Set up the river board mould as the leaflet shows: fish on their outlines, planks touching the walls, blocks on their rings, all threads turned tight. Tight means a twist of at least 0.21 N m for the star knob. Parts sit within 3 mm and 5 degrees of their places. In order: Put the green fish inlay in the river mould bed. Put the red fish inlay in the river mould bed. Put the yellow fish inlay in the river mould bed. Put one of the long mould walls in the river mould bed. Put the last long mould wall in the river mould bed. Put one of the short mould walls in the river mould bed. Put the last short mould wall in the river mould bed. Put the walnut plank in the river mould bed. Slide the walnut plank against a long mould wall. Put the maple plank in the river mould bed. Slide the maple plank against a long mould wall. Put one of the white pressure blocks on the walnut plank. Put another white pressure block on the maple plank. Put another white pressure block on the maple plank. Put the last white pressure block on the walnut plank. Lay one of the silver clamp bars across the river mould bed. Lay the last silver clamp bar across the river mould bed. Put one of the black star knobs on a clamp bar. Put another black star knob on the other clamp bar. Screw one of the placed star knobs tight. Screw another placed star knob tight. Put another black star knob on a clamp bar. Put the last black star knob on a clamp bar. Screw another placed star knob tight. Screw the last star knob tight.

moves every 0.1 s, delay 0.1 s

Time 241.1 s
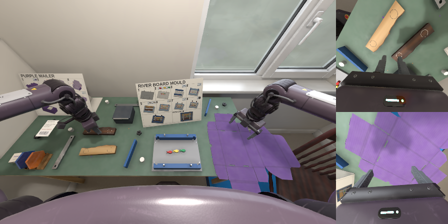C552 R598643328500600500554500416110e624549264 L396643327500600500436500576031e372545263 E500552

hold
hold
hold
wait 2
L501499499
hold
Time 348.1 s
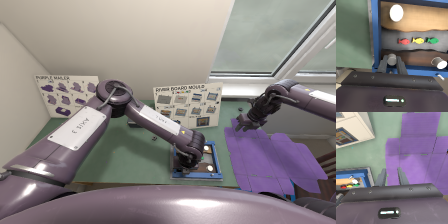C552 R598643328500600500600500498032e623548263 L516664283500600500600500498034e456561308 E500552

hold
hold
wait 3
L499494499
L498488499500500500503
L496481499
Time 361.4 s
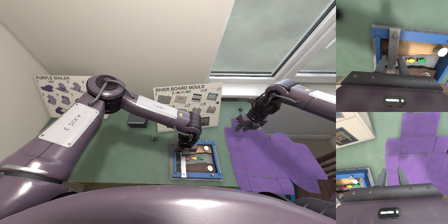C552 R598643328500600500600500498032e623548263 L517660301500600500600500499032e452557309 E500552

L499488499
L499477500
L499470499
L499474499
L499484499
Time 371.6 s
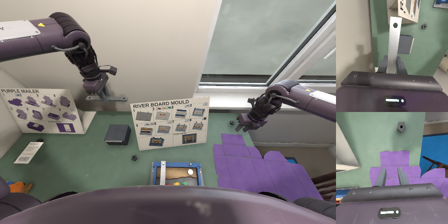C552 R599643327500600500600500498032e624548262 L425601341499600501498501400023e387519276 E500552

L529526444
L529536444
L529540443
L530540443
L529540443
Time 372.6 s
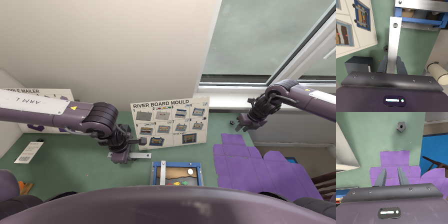C552 R599643328500600500600500498032e623548263 L454641286499600500498500400023e390538289 E500552

L502516494e498522504
L499507497e498514500
hold
hold
L500499500
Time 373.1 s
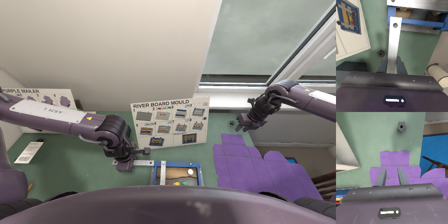C552 R599643328500600500600500498032e624548263 L455647284499600500498500400023e390544290 E500552

hold
hold
hold
B498496500
B494485500
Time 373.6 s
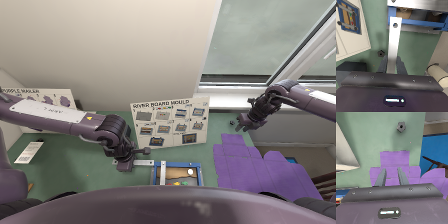C552 R599643328500600500600500498032e624548262 L455647284500600500498500400023e391544289 E500552

B489471500
B485460500
B482455499
B483458499
B487468500
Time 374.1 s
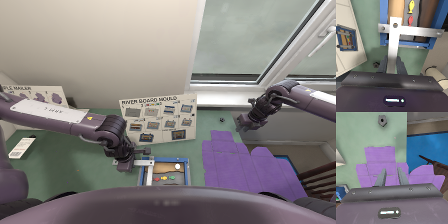C552 R599643328499600501600501498032e622548263 L455647284499600500498500400023e389544290 E500552

B493482500
hold
hold
hold
hold
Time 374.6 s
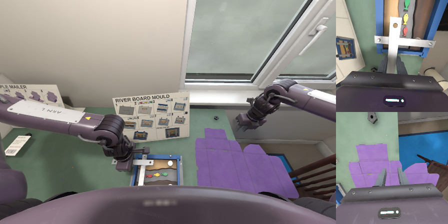C552 R599643328500600500600500498032e624548263 L455647285500600500499500400023e391544289 E500552

hold
hold
hold
hold
hold
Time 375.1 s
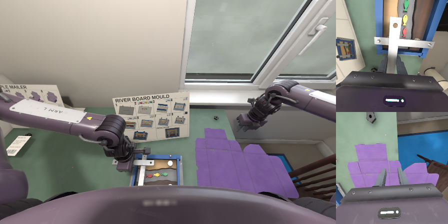C552 R599643328500600500600500498032e623548263 L455647285499600500498500400023e390544290 E500552

hold
L502499498500502500500
L506499497500506499500
L515499496500515499500
L524499494501524500500
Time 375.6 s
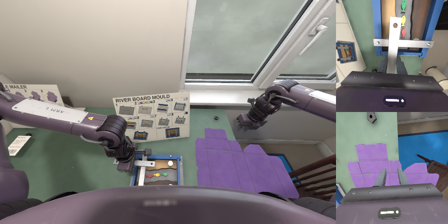C552 R599643328500600500600500498032e624548263 L459647284500600500487500401023e393544293 E500552

L532499492501532500500
L536499490500536500500
L537499489500537500500
L537499490500538500500e550497519
L537499490500538500500e551498514
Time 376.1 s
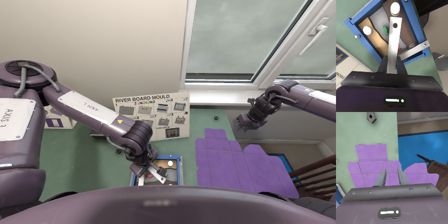C552 R599643328500600500600500498032e623548263 L478647279500600500427500431023e419545306 E500552

L537499490500537499500e547499509
L536500490500536499500e543497506
L534501491500534500500e542499503
L527507492500528500500e534505501
L519512494500520500500e525507500
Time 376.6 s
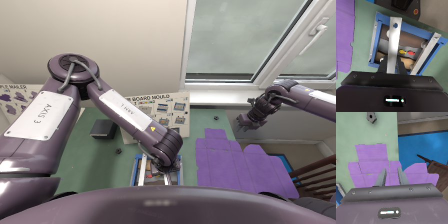C552 R599643328500600500600500498032e623548263 L497648275500600500401500489023e442544310 E500552

L511511497500512499500
L505508498500506499500
hold
hold
hold
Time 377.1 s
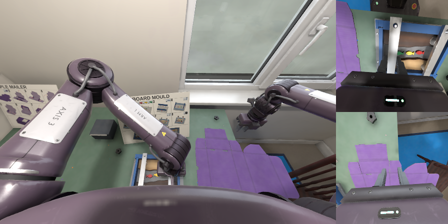C552 R599643328500600500600500498032e623548263 L500652274500600500400500501023e447547310 E500552

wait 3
L498501499
L498503499500501501500
L498504499
L499505499
L499505499
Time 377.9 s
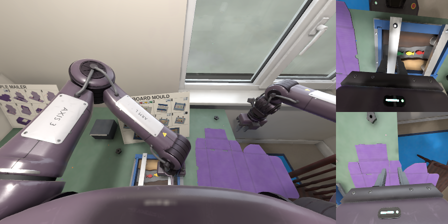C552 R599643328500600500600500498032e623548263 L500654274499600500400499502023e448548310 E500552

L499503499
L499501499
hold
hold
L499507499
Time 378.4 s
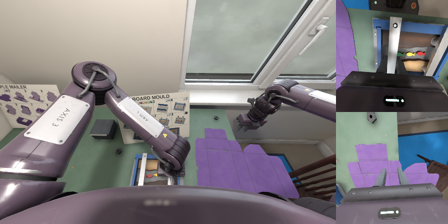C552 R599643328500600500600500498032e623548263 L500656274499600500400499502023e448549310 E500552

L499513499
L500510499
L499504499
L499501499
hold
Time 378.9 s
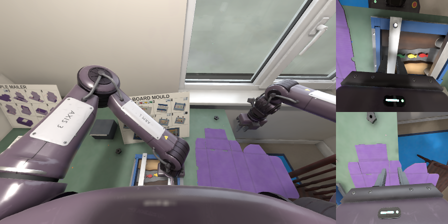C552 R599643328500600500600500498032e623548263 L500660274500600500400500502023e449551310 E500552

hold
L499501499500500500510
L499501499500500500509
hold
hold
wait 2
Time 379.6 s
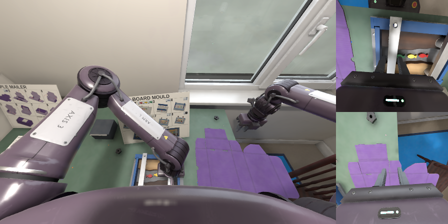C552 R599643328500600500600500498032e623548263 L500660274499600500400499502032e449552310 E500552

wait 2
R498499501500502500511 L499495499
R497499505500505500500 L499489499
R494499515500511500500 L496477501500498500500
R491499525500518500500 L490467503500495500500
R487501536500526499500 L477466508500487500500
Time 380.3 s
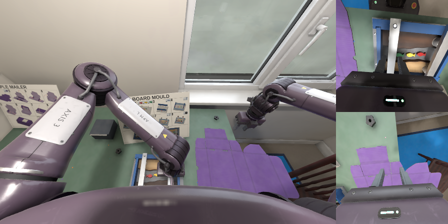C552 R597643333500600500599501486043e620547270 L499653275500600500400500500032e444545310 E500552

R484506542500531499500 L463472514500479500500
R483516545500533500500 L451484519500473500500
R484525544500533500500 L444494521500469500500
R485530541501531500500 L442498521500468500500
R487530537501528500500 L442499521500468500500
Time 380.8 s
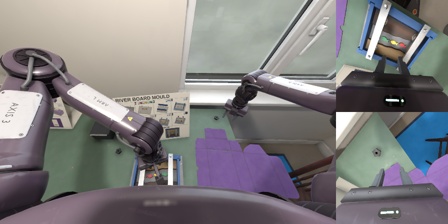C552 R589652356500600499574500433043e603554292 L476643284500600500411500455032e410539302 E500552

R491526529501523499500 L441499521500467500500
R493520520501516499500 L441499521500467501500
R497511511501509500500 L442500522500467501500e447511449
R499504504501504500500 L442500522501467500500e456515446
R500501500 L441499522501467501500e465510449
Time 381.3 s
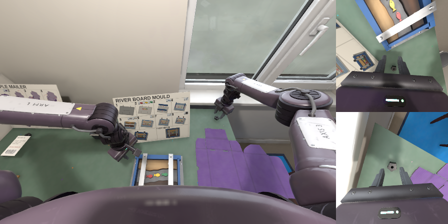C552 R586663368500600500549500413043e590563300 L444643296500600500455500411032e378543274 E500552

L442499522500467501500
R501499499 L442500523500467500500
L443500522500468500500
L445499521501469501500
L449499520501471501500
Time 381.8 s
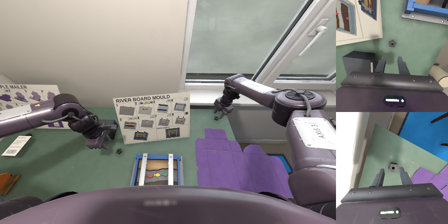C552 R585664369500600500548500413043e589563301 L412643308501600500515500401032e369549253 E500552

L458499516500476501500
L470498511500483501500
L483498507500490501500
L493499503500495500500
L498499500
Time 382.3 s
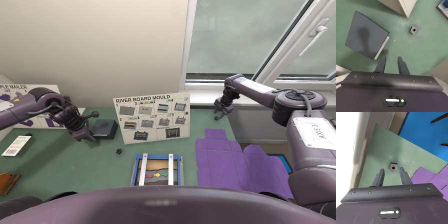C552 R586664369500600500549500413043e589563301 L395643315500600500548500412032e368549251 E500552

hold
hold
hold
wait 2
L502499499
R500499497 L503499499
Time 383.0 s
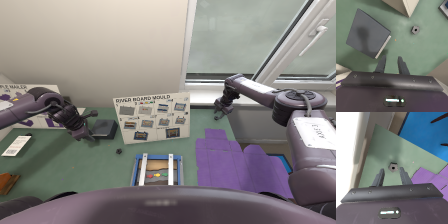C552 R586664369500600500549500413043e589563301 L394643315500600500548500413032e368549251 E500552

hold
hold
hold
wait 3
R501505498500497500500
R501512497500493500500
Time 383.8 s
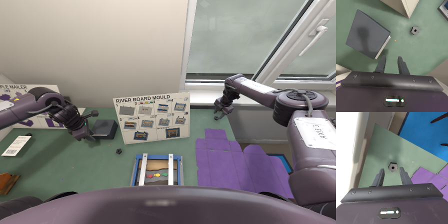C552 R586665369500600500550500413043e589564301 L395643315500600500548500413032e368549251 E500552

R500518497
R500519498
R500513498
R501506498
R501501498
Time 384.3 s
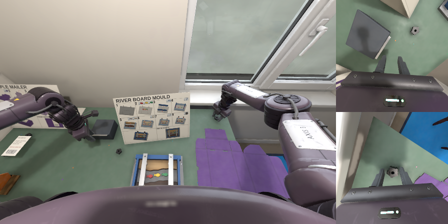C552 R586673368500600500554500416043e586568301 L395643315500600500548500413032e368549251 E500552

hold
R500499498500500500475
hold
hold
hold
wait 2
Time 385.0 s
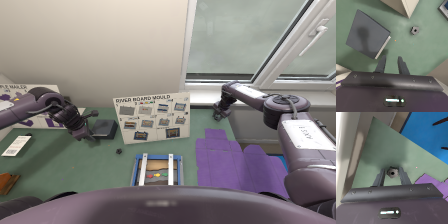C552 R586673368500600500554500416031e586569302 L395643315500600500548500413032e368549251 E500552

hold
hold
R500496498 L497499500
R500490498 L491499502
R501479494 L478499506
R500469486 L466499510
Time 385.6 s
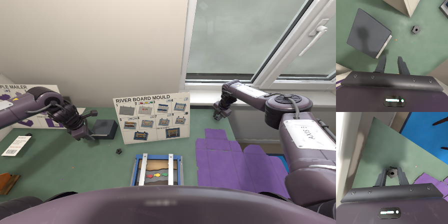C552 R585670368500600500554500416031e589565300 L392643316500600500548500412032e368550251 E500552

R500462472 L458499513
R501461460 L456499514
R502467450 L462498512501500501500
R501475443 L471498510
R500487440 L482499506e504494511
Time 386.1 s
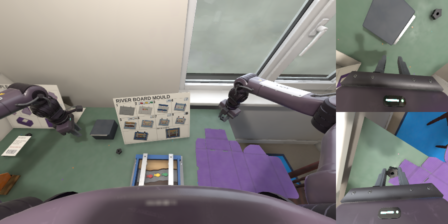C552 R586652349501600501554500416031e613555282 L370643323500600500548500413032e369549254 E500552

R501496441 L492499502
R501500444 L498499501
R501500449
R500500460
R500500471 L500499499
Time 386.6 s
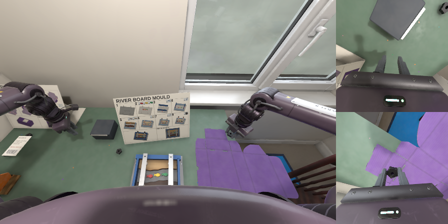C552 R586650320500600500554500416031e625554261 L366644325500600500548500413032e369548256 E500552

R500500483
R500500492
R501500497
R501500498
hold
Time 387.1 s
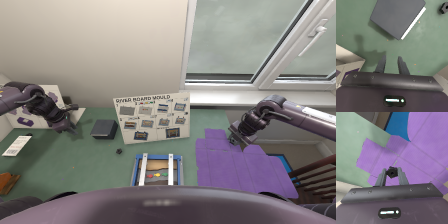C552 R586650313500600500554500416031e626554257 L366644325500600500548500413032e369548256 E500552

hold
hold
B500505500
B500513500
B500523500
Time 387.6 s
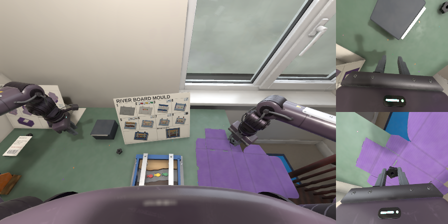C552 R586650313500600500554500416031e624554257 L366643325499600500548501413032e368548256 E500552

B500532500
B500540500
B501547500
B501552500
B500557500
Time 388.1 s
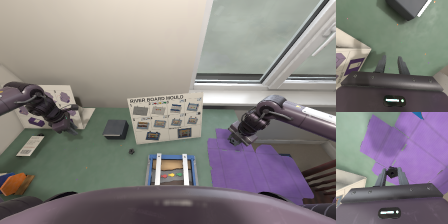C552 R586650313500600500554500416031e625554257 L366644325500600500549500413032e369548256 E500552

B500560500
B501562501
B501562501
B500561500
B500559500
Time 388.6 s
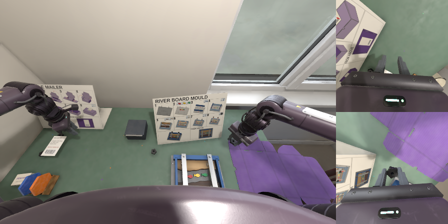C552 R586650313500600500554500416031e626554257 L366644325500600500548500413032e370548256 E500552

B500555500
B501549500
B501543500
B500536500
B500527500
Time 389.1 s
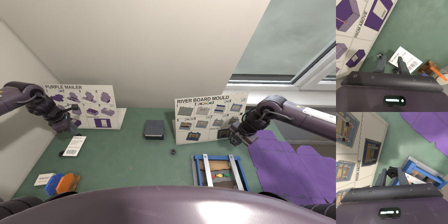C552 R587650313500600500554500416031e627554257 L367644325500600500548500413032e370548256 E500552

B500518500
B500509500
hold
hold
hold
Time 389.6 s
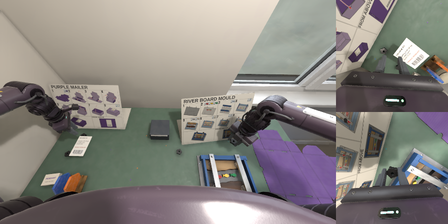C552 R587650313500600500554500416031e626554257 L366643325500600500548500413032e369548256 E500552

hold
hold
hold
hold
hold
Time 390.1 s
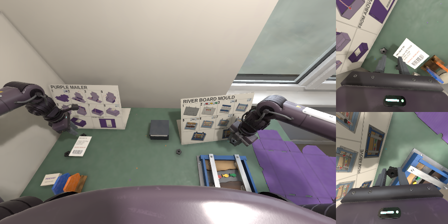C552 R586650313500600500554500416031e626554257 L366644325500600500548500413032e369548256 E500552

R504495502 L500499499500498500510
R508489507 L499499499500494500500
R516480517 L497499500500485500500
R524474525 L494499501500477500500
R525479527 L493499502500470500500
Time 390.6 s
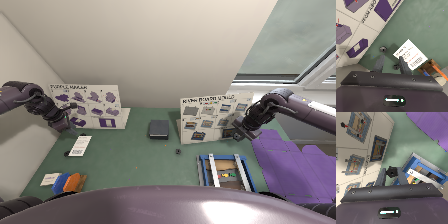C552 R593642321500600500554500416031e626553258 L365644326500600500566500425042e369549256 E500552

R522488524 L492499502500465500500
R515495515 L491500502500463500500
R508498507 L491502502500462500500
L491511501500463500500
L491521501501465500500
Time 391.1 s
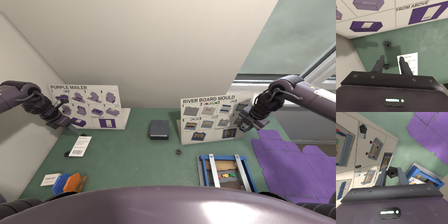C552 R599639328500600500554500416031e624552262 L359646327500600499599500485042e370550259 E500552

L492530501501470500500
L494534501500476500500e507509517
L497531501500485501500e507508517
L499524500501492501500
L500515498
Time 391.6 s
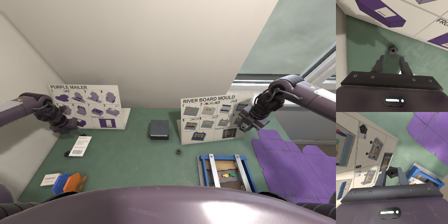C552 R599639328500600500554500416031e624552261 L357662328500600500597500523042e373555265 E500552

L500506498500499500500
L500501499
hold
L501499500
hold
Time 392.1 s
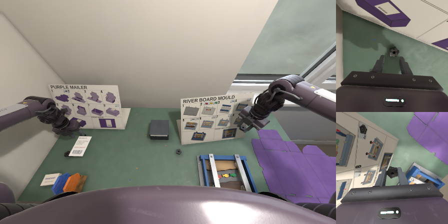C552 R599639328500600500554500416031e624552261 L357664328500600500597500524042e373556266 E500552

hold
hold
hold
hold
hold
hold
L500499499
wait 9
L500495499501500500500
L500489499501498500500
L500477499500493500500
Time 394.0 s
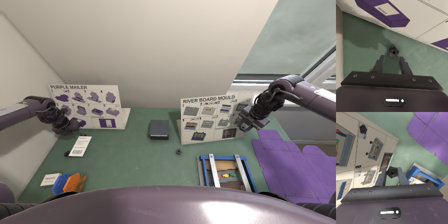C552 R599639328500600500554500416031e624552261 L356663328500600500597500525042e372555265 E500552

L500467500500487500500
L501470501500477500500
L501483502500469500500
L502505504500466500500
L501524503500467500500
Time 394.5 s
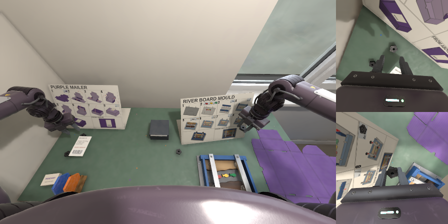C552 R599639328500600500554500416031e624552262 L356651329500600501579500561042e371553263 E500552

L501529502500473499500
L501524502500480499500
L500515500500488500500
L501507499501494501500
hold
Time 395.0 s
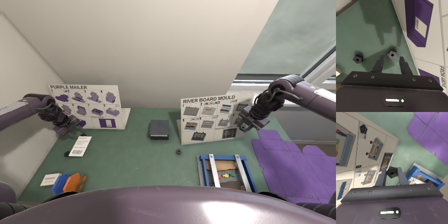C552 R600639328500600500554500416031e625552261 L357664330500600500550500587042e374558267 E500552

L500500499500500500500
hold
hold
L501499499
hold
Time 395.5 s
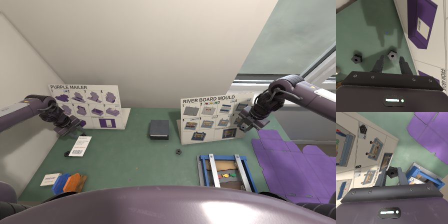C552 R600639328500600500554500416031e624552261 L357664331500600500549500587042e374558267 E500552

hold
L501504499
L501511499
L501517499
L501518499e506508512
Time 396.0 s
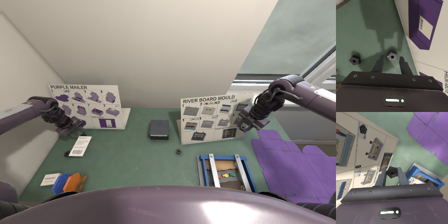C552 R599639328500600500554500416031e624552261 L357669331500600500549500587042e375560269 E500552

L500513499e506503510
L501505500e504502506
L500501499
hold
hold
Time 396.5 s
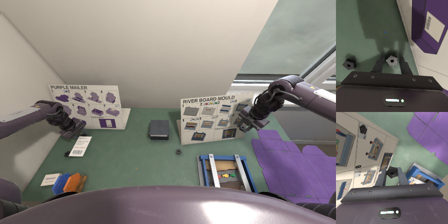C552 R599639328500600500554500416031e624552261 L357673331500600500549500587042e376562271 E500552

L501499499500500500476
hold
hold
hold
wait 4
R498500498 L500496499
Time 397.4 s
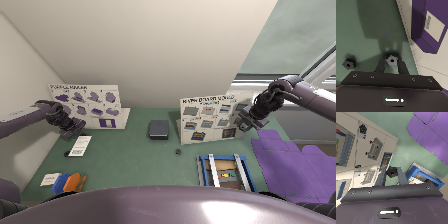C552 R599639328500600500554500416031e624552261 L357673331500600500549500587030e376562271 E500552

R492500497 L500491499
R479499493 L500481499
R466499488 L500471498
R455499484 L501464498
R448499482e494499517 L500461499
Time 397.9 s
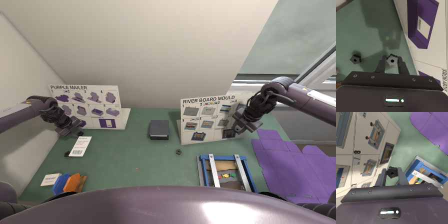C552 R585639324500600500554500416031e624553264 L357662331500600501549499587030e373557266 E500552

R447499482500500501500 L500462499
R451500484 L501467499
R461500487 L501478499
R473500490 L501488499
R484499494e490475515 Le501498503
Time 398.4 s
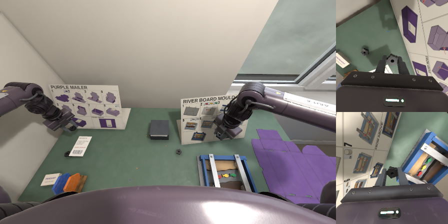C552 R562639316500600500554500416031e619553273 L357647331500600500549500587030e372552262 E500552

R493499497
R499498499
hold
hold
L501498499
